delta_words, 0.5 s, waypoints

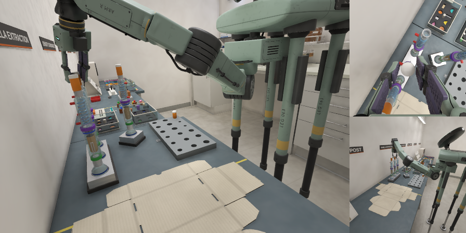R -334 59 605, -33 91 25, 60 0 80, 35. Base. Camera 1200, -3 36 93, 100 8 0

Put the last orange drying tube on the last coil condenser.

R right 11 up 61 away 15 ccw 2 open 5 B500500500
